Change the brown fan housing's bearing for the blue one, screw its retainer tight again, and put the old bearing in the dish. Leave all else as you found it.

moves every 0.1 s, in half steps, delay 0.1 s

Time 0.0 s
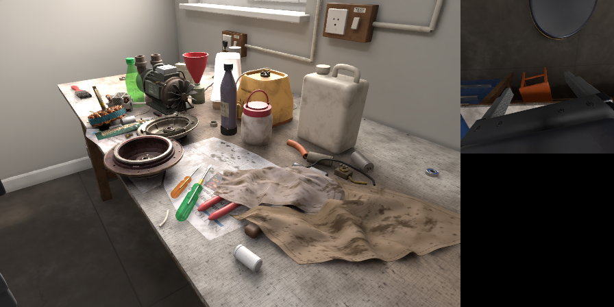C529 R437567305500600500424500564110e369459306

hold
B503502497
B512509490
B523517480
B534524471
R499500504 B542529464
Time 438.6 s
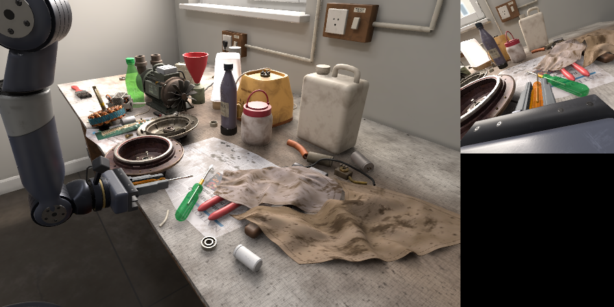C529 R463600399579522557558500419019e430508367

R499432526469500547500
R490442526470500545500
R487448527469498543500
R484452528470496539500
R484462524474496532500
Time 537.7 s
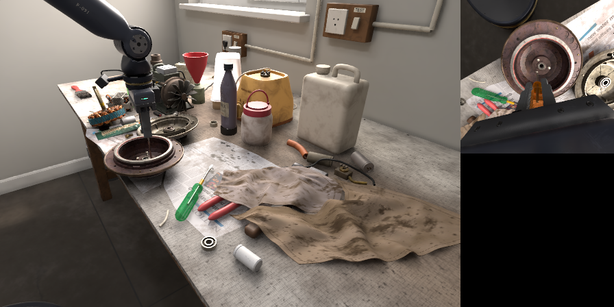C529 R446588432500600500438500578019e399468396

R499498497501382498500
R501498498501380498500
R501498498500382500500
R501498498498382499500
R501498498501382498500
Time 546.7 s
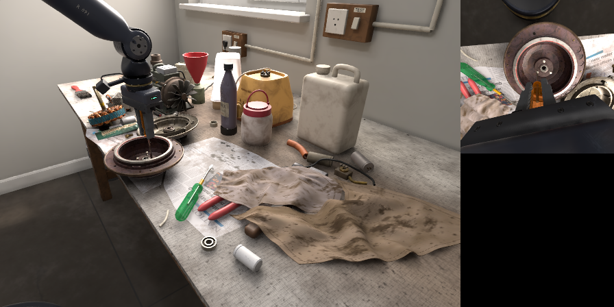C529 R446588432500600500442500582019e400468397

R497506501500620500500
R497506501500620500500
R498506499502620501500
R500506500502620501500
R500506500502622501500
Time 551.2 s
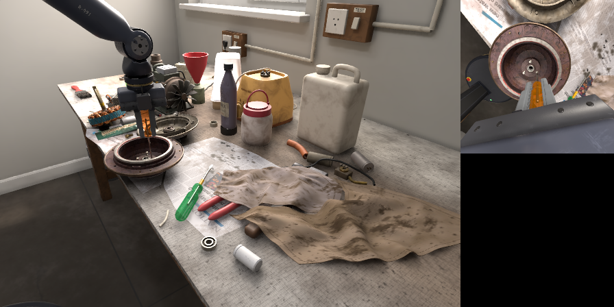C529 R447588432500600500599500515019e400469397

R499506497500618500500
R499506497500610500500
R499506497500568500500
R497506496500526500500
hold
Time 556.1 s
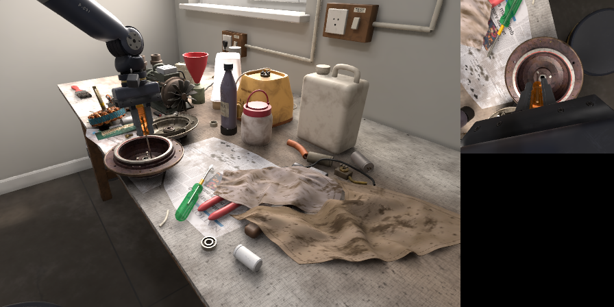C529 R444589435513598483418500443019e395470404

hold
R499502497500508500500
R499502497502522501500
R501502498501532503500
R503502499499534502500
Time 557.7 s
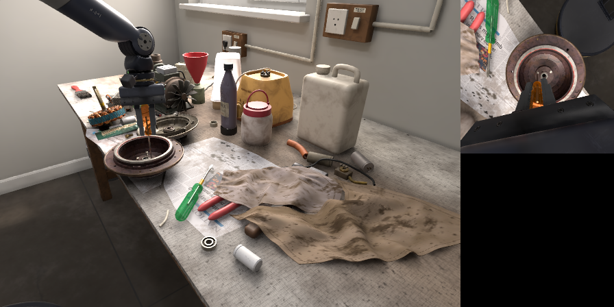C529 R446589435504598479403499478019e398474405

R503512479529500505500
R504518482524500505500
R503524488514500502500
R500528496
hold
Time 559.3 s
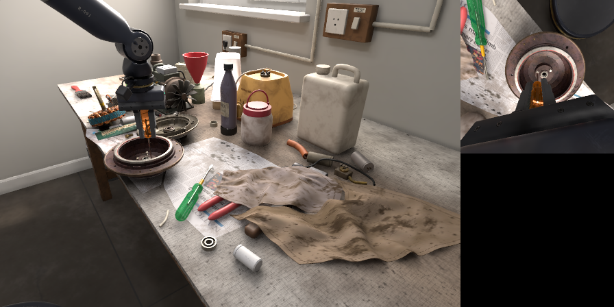C529 R446589432500600500401500488019e400469397

R499530497501512498500
R499530497500510500500
R499530497500508500500
R499530497500506500500
R499530497500506500500
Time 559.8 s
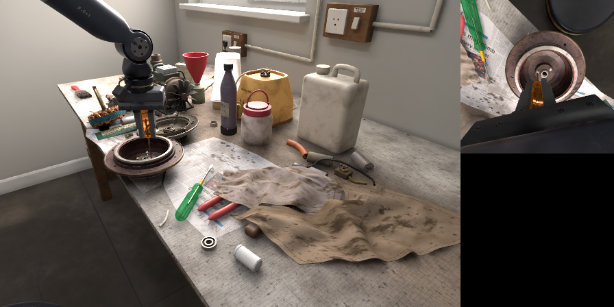C529 R446589431500600500400500496019e400469397

R499530497500506500500
R499530497500506500500
R499530497500506500500
R499530497500506500500
R499530497499506497500
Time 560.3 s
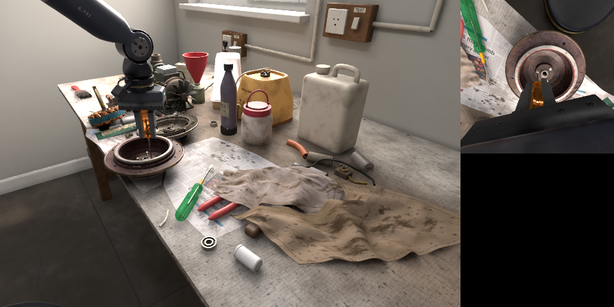C529 R446589431500600500400500499019e400469397

R499530497499506497500
R499530497500506500500
R499530497500506500500
R499530497500510500500
R499530497500512500500
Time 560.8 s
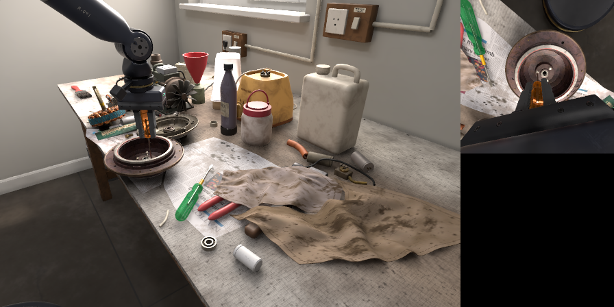C529 R446589432500600500400500503019e400469397

R499530497500514500500
R497530496500514500500
R502500501500500500500
hold
hold
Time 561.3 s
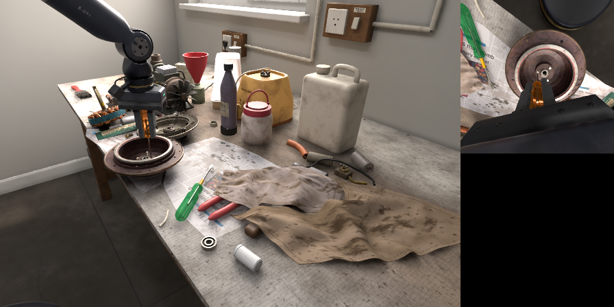C529 R447589432499600500400499507019e400469397

hold
hold
hold
R501500498501494498500
R501498498502490496500
R498494499
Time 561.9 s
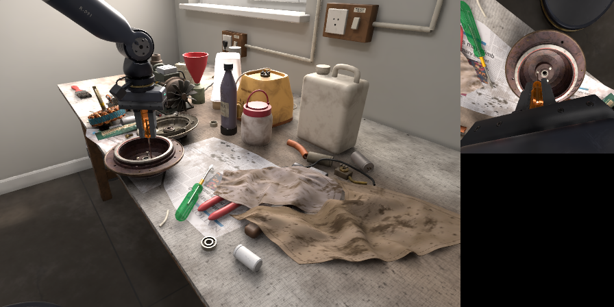C529 R447589432500600500400500504019e400469397

R500492500501498498500
R501492498
hold
hold
hold
R498492499500454500500
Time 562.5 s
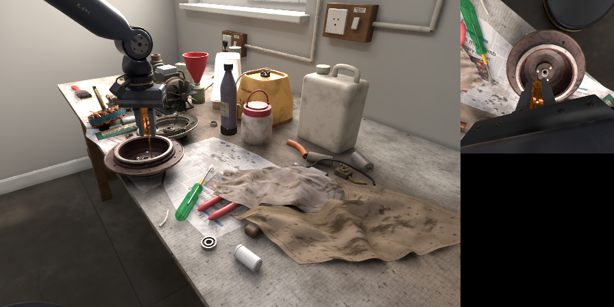C529 R447588432500600500400500503019e399468396

R499486502500410500500
R495484506500394500500
R489486515500392500500
R482490525500388500500
R477496529501388498500
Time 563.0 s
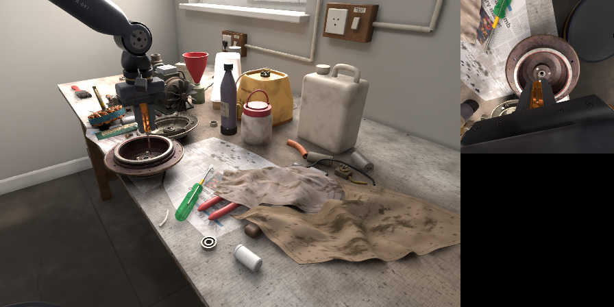C529 R445585434500600500432500426019e397467398

R481500526501388498500
R486502520500388500500
R491504509500392500500
R496504503501402498500
R498502499501440498500
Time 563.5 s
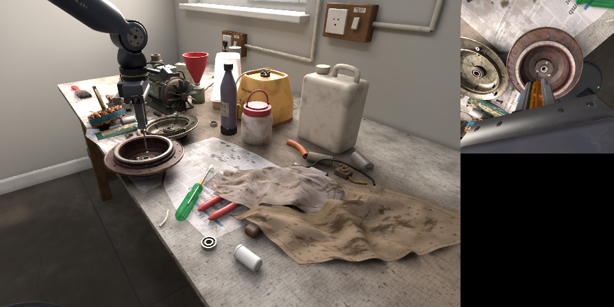C529 R442585440500600500521500402019e396467400

R499500497500478500500
hold
hold
R499504497
R498510499500508500500
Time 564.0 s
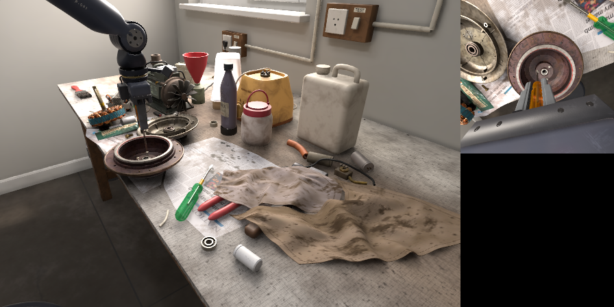C529 R442586440500600500546500411019e396467400

R499508497500550500500
R499506497500594500500
R497506496502614501500
R497506496502618501500
R497506496499618502500
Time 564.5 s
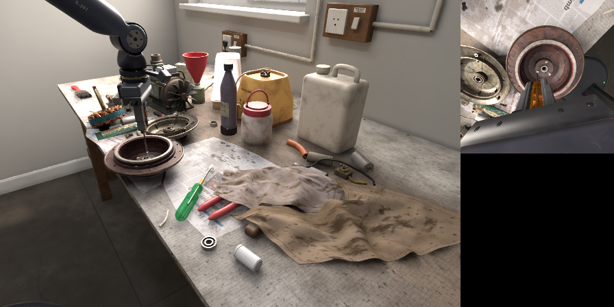C529 R442586440501600500490500401019e396468400

R497508496499620502500
R497508496500620500500
R497508496502618501500
R497506496501620503500
R495506496501620503500
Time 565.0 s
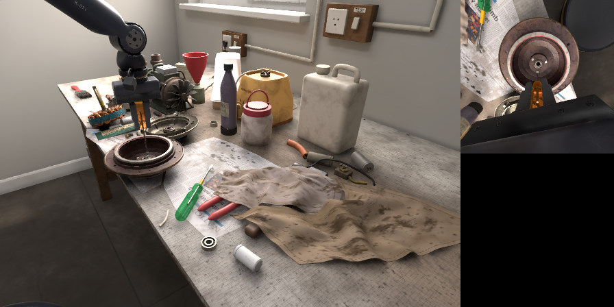C529 R441586440501600501403501476019e396468400

R495506496499620502500
R495506497499620502500
R495506497499620502500
R495506497501620503500
R495508497501618503500
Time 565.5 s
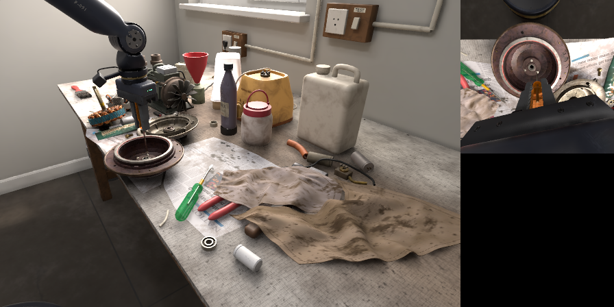C529 R441586440501600500436500577019e396467400

R496508498501620503500
R496506500499620502500
R496506500499620502500
R496506498502620501500
R496506498502620501500
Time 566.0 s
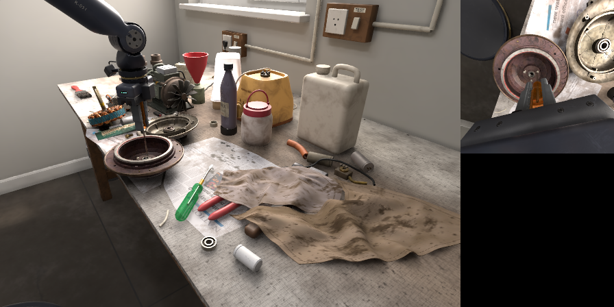C529 R441586440501600500532500595019e396468401

R498506499501620503500
R498506499501618503500
R498506499502620501500
R498508499502620501500
R498508499502620501500
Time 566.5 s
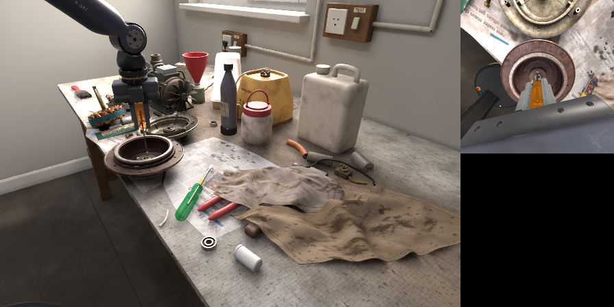C529 R441586440501600500600499502019e396468401

R498506499502612501500
R498506499500568500500
R498506499499526502500
hold
hold
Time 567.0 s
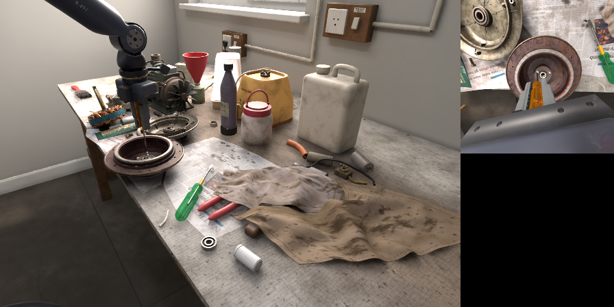C529 R441586440501600500581499441019e396468401

R496506498502500501500
hold
R498500499
R498496499502492501500
R496496498500450500500
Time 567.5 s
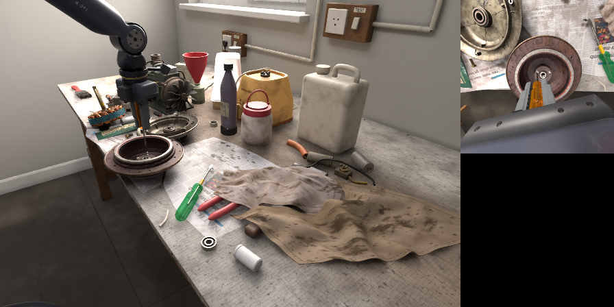C529 R441586440500600500581500441019e396468401

R497496496500406500500
R496496498500388500500
R497498496500384500500
R497498496500382500500
R499498497500382500500
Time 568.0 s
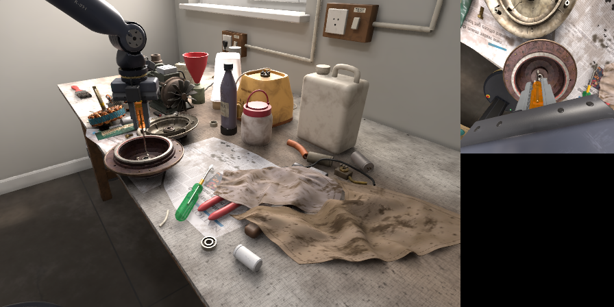C529 R441586440500600500596500529019e396467401

R499498497500382500500
R499498497500382500500
R497498496500382500500
R497498496500384500500
R500498496500382500500
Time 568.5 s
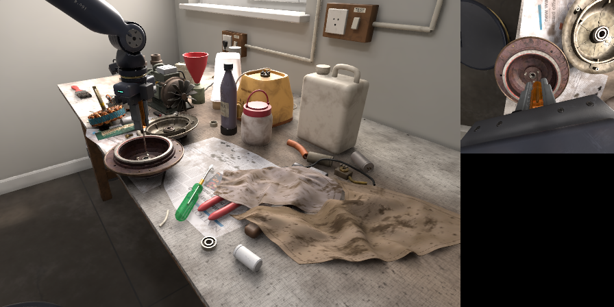C529 R441586440500600500527500596019e395467400

R500498496500380500500
R499498497500380500500
R501500498500382500500
R501500498500382500500
R501498498500382500500
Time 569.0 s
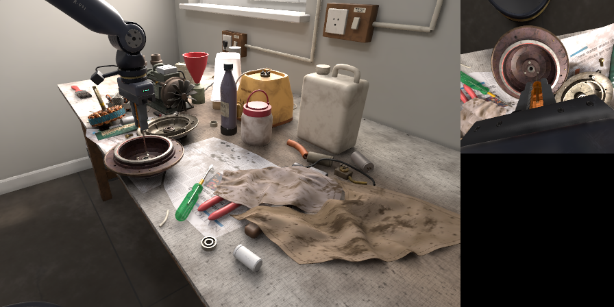C529 R441586439500600500418500557019e396467400

R501498498500382500500
R501498498500384500500
R501498498501382498500
R501498498501380498500
R500498500500382500500
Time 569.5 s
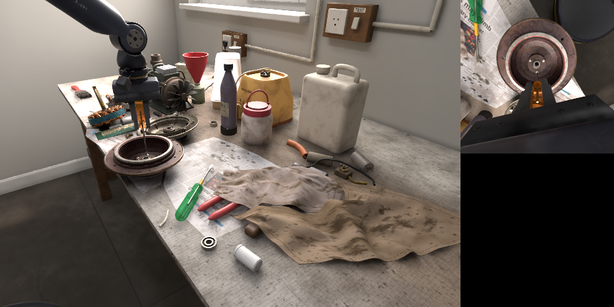C529 R441586439500600500408500461019e396467400

R500498500500382500500
R498498499500382500500
R498498499500382500500
R498498499500382500500
R498500499501390498500
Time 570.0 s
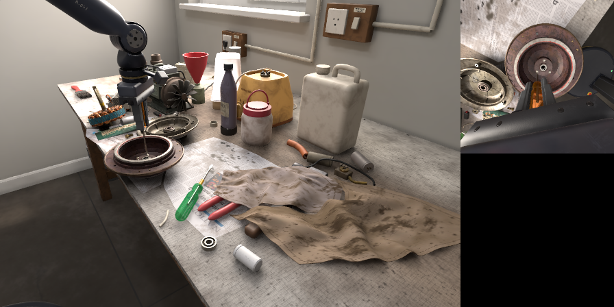C529 R441586440500600500506500400019e396468400

R498504499501432498500
R498508499500484500500
R499506497502546501500
R499506497502594501500
R499506497502616501500
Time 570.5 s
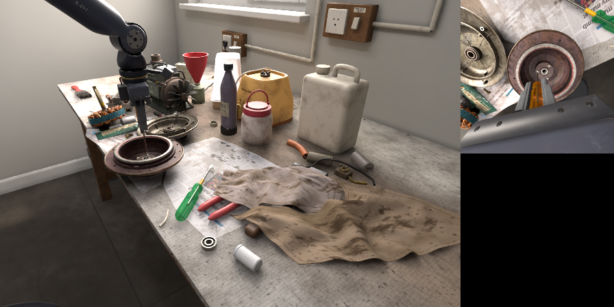C529 R441586440500600501523501403019e396468400

R499506497499620502500
R499506497499620502500
R497506496500622500500
R498506495500620500500
R498506495501620503500
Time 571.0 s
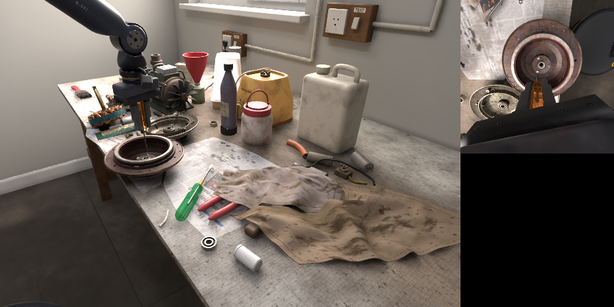C529 R441586440501600500422501437019e396468400

R495506496501620503500
R495506496499622502500
R495506496499620502500
R495506496499620502500
R495506497499622502500
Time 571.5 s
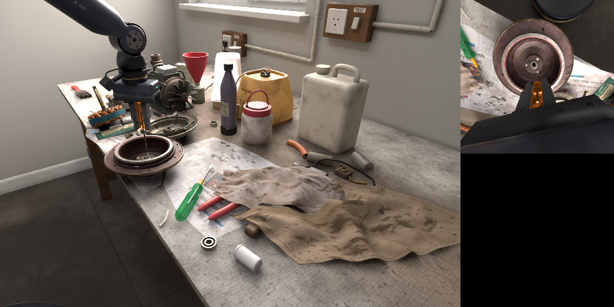C529 R441586440501600501405501531019e396468400

R495506497501620503500
R495506497501620503500
R495506497501620503500
R494506499501620503500
R496506500501620503500
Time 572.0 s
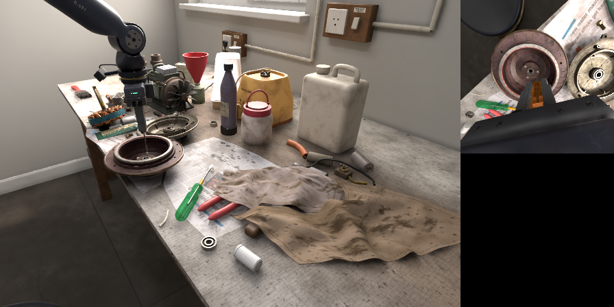C529 R441587440501600500498500600019e396467401

R496506500501620503500
R496506498501622503500
R496506498502622501500
R498506499501622503500
R498506499501622503500
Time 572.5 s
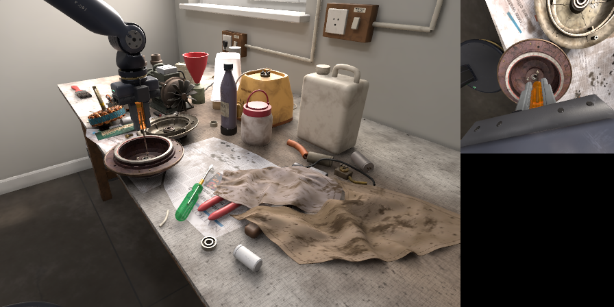C529 R441587440501600500589499545019e396468401

R498506499502622501500
R498506499502620501500
R498506499502612501500
R498506499502570501500
R498506499502526501500
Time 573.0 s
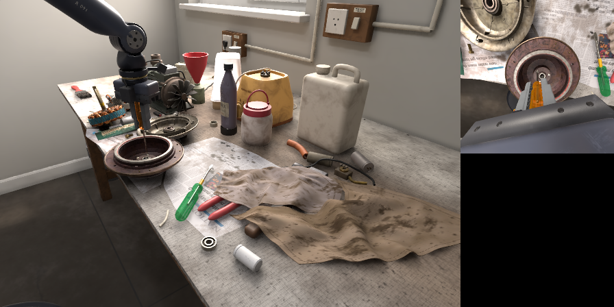C529 R441587440501600500584499445019e396468401

hold
hold
R498500499
R498496499502494501500
R498496499500452500500
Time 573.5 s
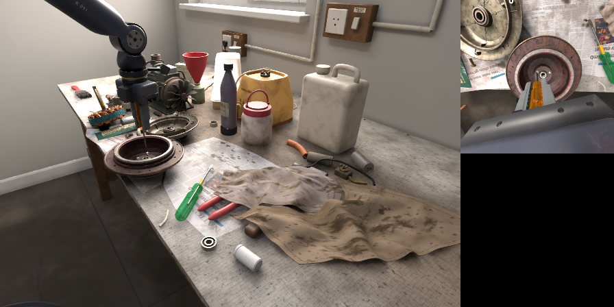C529 R441587440501600500581500441019e396468401

R499496497500406500500
R497496496500386500500
R497498496500384500500
R497498496500382500500
R497498496500382500500
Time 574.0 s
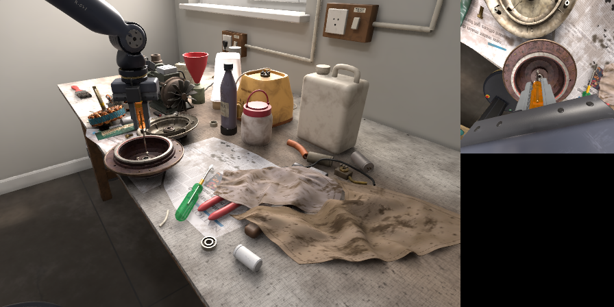C529 R441586440500600500596500529019e396468401

R497498496500382500500
R499498497500382500500
R499498497500384500500
R500498496500382500500
R500498496500380500500
